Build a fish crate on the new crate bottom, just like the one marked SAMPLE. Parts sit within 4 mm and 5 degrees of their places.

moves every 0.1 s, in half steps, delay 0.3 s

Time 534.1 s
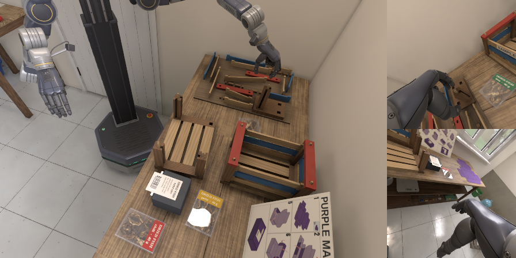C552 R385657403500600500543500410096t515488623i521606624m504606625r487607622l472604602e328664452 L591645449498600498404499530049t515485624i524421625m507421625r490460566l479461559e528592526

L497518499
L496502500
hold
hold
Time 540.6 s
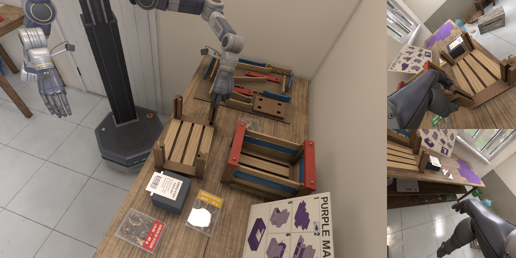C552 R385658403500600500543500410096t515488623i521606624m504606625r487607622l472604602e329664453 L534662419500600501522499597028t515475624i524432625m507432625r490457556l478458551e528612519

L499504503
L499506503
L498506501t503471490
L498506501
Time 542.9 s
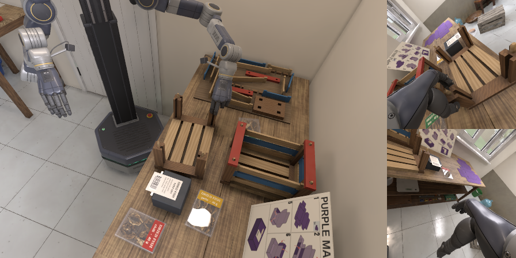C552 R384658403500600500543500410096t515488623i521606624m504606625r487607622l472604602e329664453 L534672419500600500522500597034t515478624i524430625m507430626r490457556l478458551e527618519

Lr500502507l501502506
Lr500501504l500501503
hold
Lr500500502l500500502
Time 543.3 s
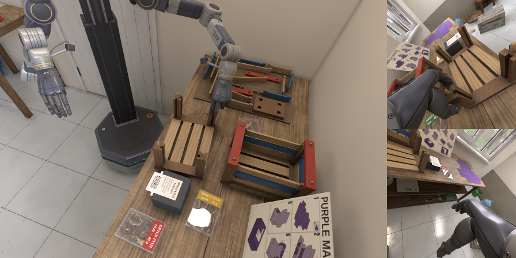C552 R385657403500600500543500410096t515488623i521606624m504606625r487607622l472604602e329664453 L534672419500600500522500597041t515481624i524426625m507425626r490459559l478460554e526618519

hold
Lr500500502
Lr500500502l501500502
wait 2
Lr500501501
hold
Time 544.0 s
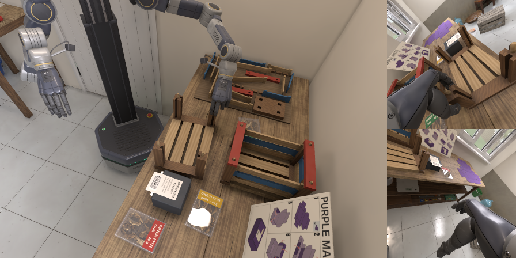C552 R385657403500600500543500410096t515488623i521606624m504606625r487607622l472604602e329664453 L534672419500600500522500597041t515481624i524426625m507425626r490460565l479461559e526618519

L499500503
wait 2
L498498501
L498484501
L498460501e508472499
L498444501
L498442501
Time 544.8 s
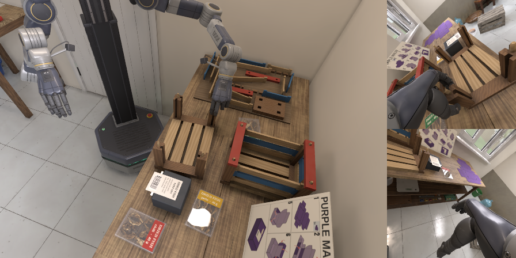C552 R385658403500600500543500410096t515488623i521606624m504606625r487607622l472604602e329664453 L534671419500600500522500597041t515481624i524426625m507425626r490460566l479461559e527618519

L498456501
L499480503
L498494501
hold
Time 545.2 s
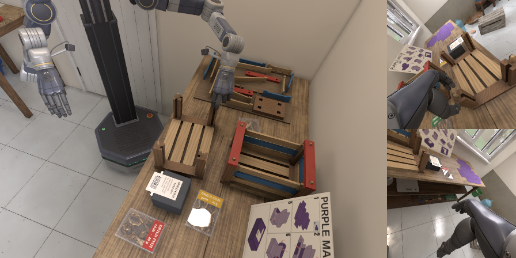C552 R384657403500600500543500410096t515488623i521606624m504606625r487607622l472604602e329664453 L534660419500600500522500597041t515481624i524426625m507425626r490460566l479461559e528611519

hold
Li500498500
Lt500507502i500491502m499495501r500501505l500501501
Lt500518501i499482501m499485501r499499524l501503513
Lt500525500i498474499m498475501r496472551l499491538
Lt500524497i497480498m498475499r496439550l495459547
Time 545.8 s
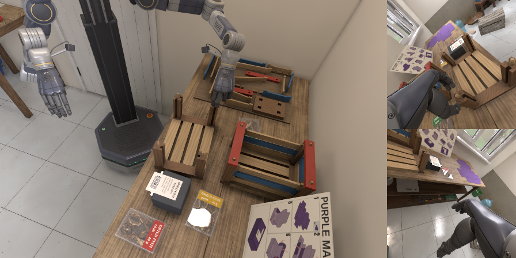C552 R384657403500600500543500410096t515488623i521606624m504606625r487607622l472604602e329664453 L534660419500600500522500597041t515481624i524425626m507425626r490460566l479461559e528611519

Lm498482498r498440531l492433528
Li499495498r500458506l491444506
Lr501483498l498473495
Lr500492499l500491496
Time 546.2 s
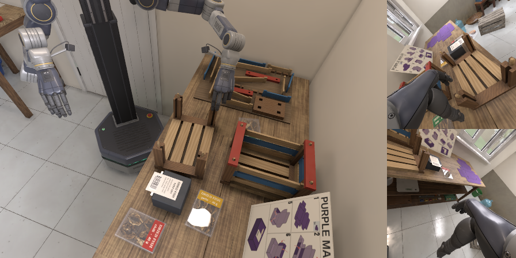C552 R385657403500600500543500410096t515488623i521606624m504606625r487607622l472604602e329664453 L534660419499600500522500597094t515508624i522398625m505399626r486423622l476441606e528611519

L499494503t500491501i500502500m500505500r500503499l502517505
L504472509t500483501i500509500m500513500r500511500l501506503
L511452522499500498500r500511500l500505503
L530462553499498496500t500487500i500506499m500512500r500512500l500504502e499480539
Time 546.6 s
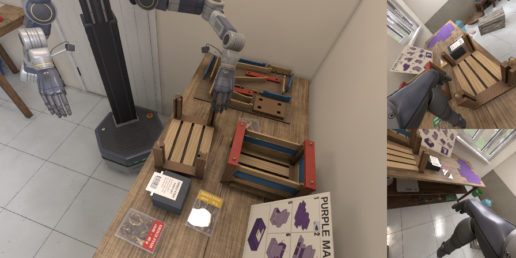C552 R385657403500600500543500410096t515488623i521606624m504606625r487607622l472604602e329664453 L534660419499600500522500597096t515512623i521399626m504394625r487394622l472398603e528611519

L551486583500498494500t500486500i500507499m500512500r500512500l500515502e490492567
L564510599501496491500t500485500i500510499m500512500r500512500l501512502e482510574
L565524603501496491500t500487500i500511500m500512500r500512500l500509499e477518572
L565528603499498492500t500490500i500512500m500512500r500512500l500508499e473520567
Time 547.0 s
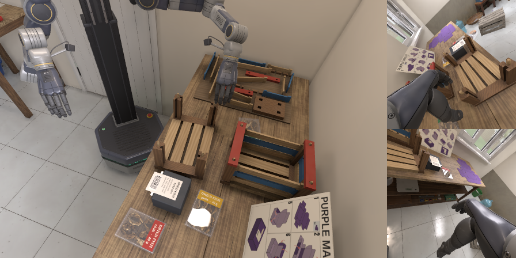C552 R384658402500600500543500410096t515488623i521606624m504606625r487607622l472604602e329664453 L539653427502600500521500598070t515493624i521408626m504409625r487409622l472409609e527608529

L565528601499498492500t500492500i500512500m500512500r500512500l500510500e472520559
L565528601501496491500t500492500i500512500m500512500r500512500l500511500e472518552
L565528603501496491500t500496500i500512500m500510500r500505500l500505500e473518545
L565528603500496489500t500498500i500505500m500505500r500506500l500505500e474518538
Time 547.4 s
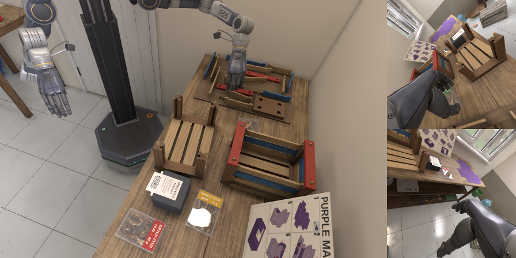C552 R385657403500600500543500410096t515488623i521606624m504606625r487607622l472604602e329664453 L554658449508600499519499598040t515478624i521422626m504424625r487424622l472424609e521612544

L565528601500496489500t500497500i500505500m500503500l500502500e476516531
L565528601503498490500t501494498i500503499e479512523
L565528601501498491500t500498500i500502500e486512514
L565526601501496491500t501493498i500504499m500502499e490510508
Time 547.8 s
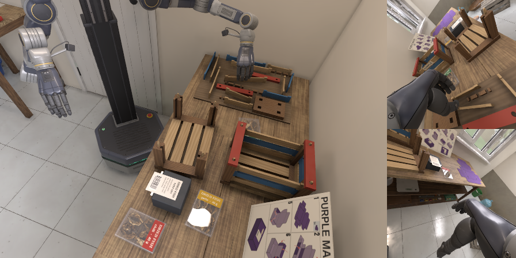C552 R385657403500600500543500410096t515488623i521606624m504606625r487607622l472604602e328664453 L570664471516599499516498599024t515473624i521434625m504435625r487433622l472432609e515616553

L562530600501496491500t500502501i500500501m500501500e494508502
L550544581501498491500t500495499i500503499m500502499
L537558560501498493500t499503501i500498500m500499500
L521560535
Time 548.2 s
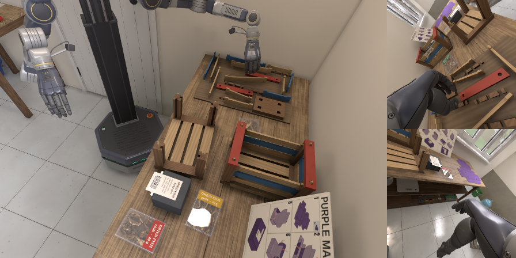C552 R385657403500600500543500410096t515488623i521606624m504606625r487607622l472604602e329664453 L585671494522598500514497599015t516467623i521438625m504437625r487435622l472433609e513619555

L508552514m500499501
L501528502
L498508501
L496498501t500501500
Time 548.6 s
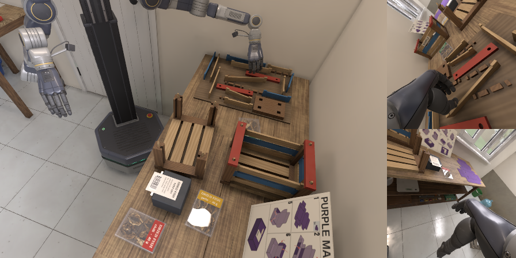C552 R385658403500600500543500410096t515488623i521606624m504606625r487607622l472604602e329664453 L592683505525597500513496599018t515469624i521436625m504436625r487435622l472433609e514624551

hold
hold
hold
L497520499
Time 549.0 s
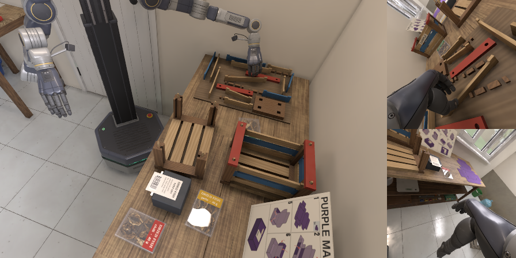C552 R385657403500600500543500410096t515488623i521606624m504606625r487607622l472604602e329664453 L592686505525597501512496599019t515470624i521436625m504436625r487435622l472433609e513625551

L497540499
L497548499e500516485
L498542501499500498500t500497500i500503500m500505500r500505500l500505500e502512488
L496526501t500496500
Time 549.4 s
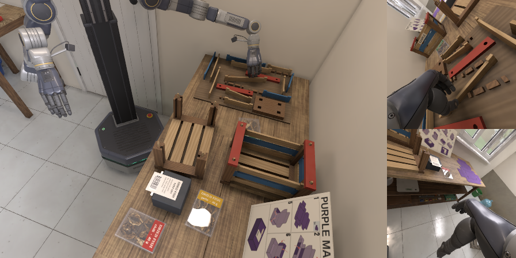C552 R385657403500600500543500410096t515488623i521606624m504606625r487607622l472604602e329664453 L592691505525597501512496599019t515470624i521436625m504436625r487435622l472433609e513627549

Lt500496500i500504500m500505499r500506500l500505500
L498498501t500496500i500504500m500506499r500506500l500506500
Lt500496500i500504500m500505500r500506500l500505500
Li500504500r500506500l501506500
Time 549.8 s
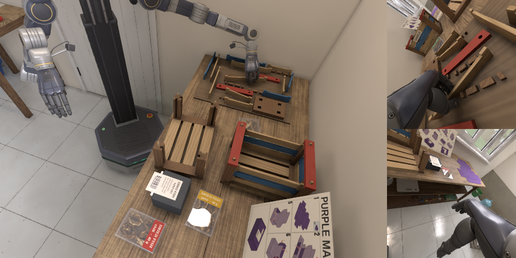C552 R385657403500600500543500410096t515488623i521606624m504606625r487607622l472604602e329664453 L592697505526597500513496599012t515467624i521439625m504441625r487440622l472438609e514628548

Lt500496500i500504500m500504500r500505500l501505500
Lt500499500i501500500m500501500
Lt501493498i500502499m500502499
L499494503t501487495i500505498m500503498
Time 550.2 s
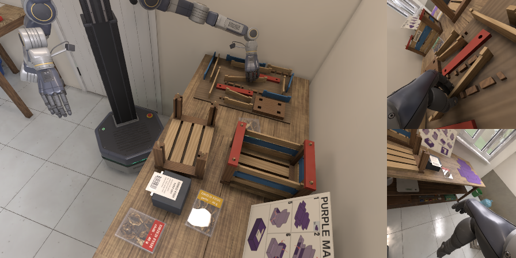C552 R385657403500600500543500410096t515488623i521606624m504606625r487607622l472604602e329664453 L592697505526597500512496599006t515465625i521443625m504445626r487447622l473445609e514628548

L498470501t502483493i499508497m501504497
L498444501m501505498r501502499
L496428501t501485495i499510497m501506498r501504498l500501500
L496422501
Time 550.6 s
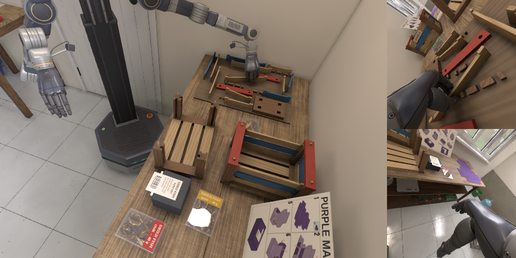C552 R385657403500600500543500410096t515488623i521606624m504606625r487607622l472604602e329664453 L592695505526597500512496599003t516462624i521442625m504445625r487448622l473447609e513628549

L497420499i500511496m500506497r500503499e504462520
L497420497r500501500e503460518
L490416487500496500500e499464520
L482416473500490500500e496466521
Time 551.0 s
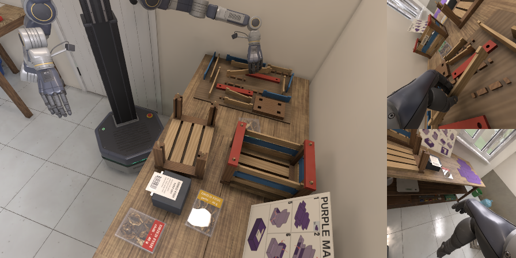C552 R385657403500600500543500410096t515488623i521606624m504606625r487607622l472604602e328664453 L592678505526597501512496599003t516462624i521442626m504446625r488450621l473448609e513621554

L468426448500482500500e492470523
L454438424500474500500e493472520
L443458402500468500500e498474512
L437472392501464502500e508468499
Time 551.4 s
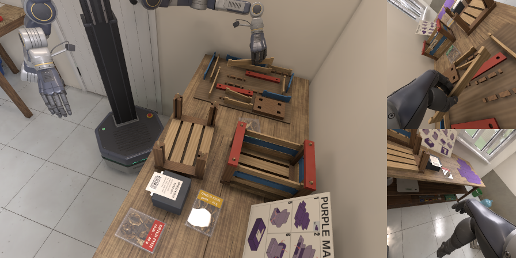C552 R385657403500600500543500410096t515488623i521606624m504606625r487607622l472604602e329664453 L589661499526597503505496600003t516463624i521443625m504446625r487449622l473448609e512614558

L434480384501462502500e521460483
L434480384500462500500e531454466
L432480385500462500500e542452444
L432478385498462501500t499484494i499509497e544456422
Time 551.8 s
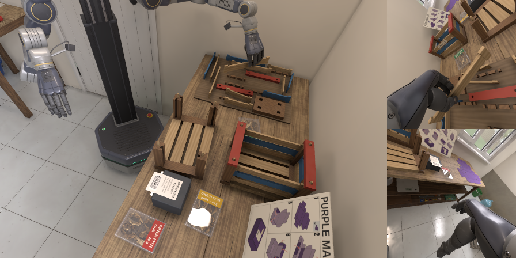C552 R385658403500600500543500410096t515488623i521606624m504606625r487607622l472604602e328664453 L576654476524596511479494598003t516463624i521443625m504446625r487449622l473448609e514606558

L435480386499460503500e548464401
L435480386501460502500e545468383
L435480386500462500500e536472369
L437478385498462501500
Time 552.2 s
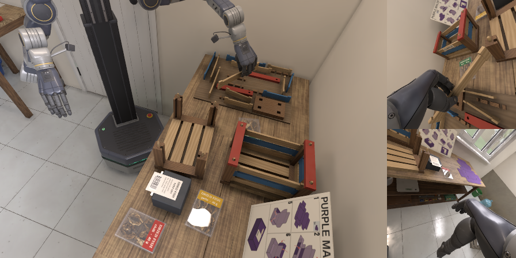C552 R385657403500600500543500410096t515488623i521606624m504606625r487607622l472604602e329664453 L561650451519596518452494588003t516463624i521443625m504446625r487449622l473448609e524596542

L435480386498460501500
L435480386500460500500e492484341
L435480386501462502500e474482344
L435480388501464502500
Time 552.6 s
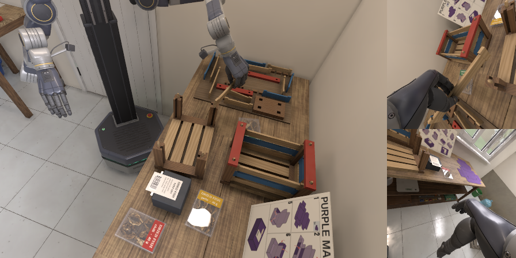C552 R385657402500600500543500410096t515488623i521606624m504606625r487607622l472604602e328664453 L547646425513597523429493570003t516463624i521443625m504446625r487449622l473448609e530592511

L438490394500464500500
L441504403500468500500
L459532435500478500500
L478554468499488498500e468526453
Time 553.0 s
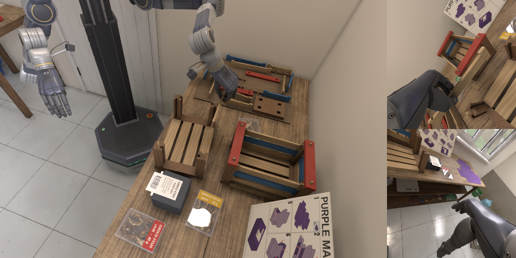C552 R384658402500600500543500410096t515488623i521606624m504606625r487607622l472604602e328664452 L534643401505596526412492547003t516463624i521443625m504446625r487449622l473448609e521590478

L494558490e487524484
L500550500
L501530504
hold
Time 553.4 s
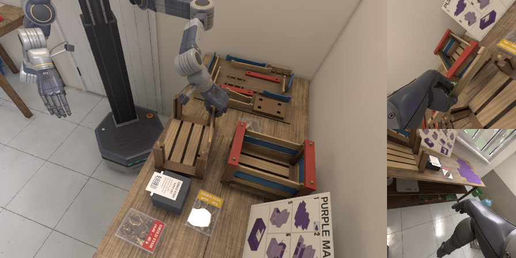C552 R384658402500600500543500410096t515488623i521606624m504606625r487607622l472604602e329664453 L527653391502596527407492536003t516463624i521443625m504446625r487449622l473448609e513595466

hold
hold
hold
hold
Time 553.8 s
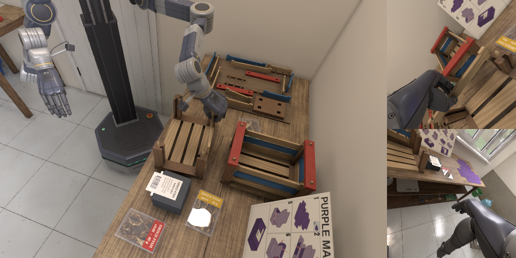C552 R384658402500600500543500410096t515488623i521606624m504606625r487607622l472604602e328664453 L528657391502596526407492537003t516463624i521443625m504446625r487449622l473448609e513597466

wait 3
L500512504492508497500
L500524506489514494500
L499520507491510495500
L497510503
L498508501
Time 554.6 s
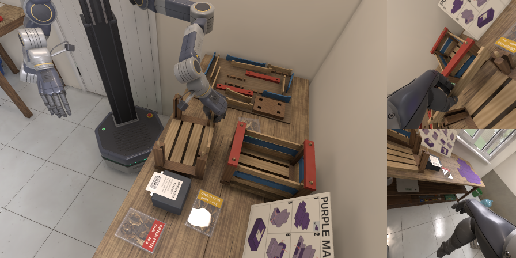C552 R384658402500600500543500410096t515488623i521606624m504606625r487607622l472604602e328664453 L528659391505597523409495541003t516463624i521443625m504446625r487449622l473448609e515599469

L498510501
L499510503
L501508502
L501504502i499510496m500504498
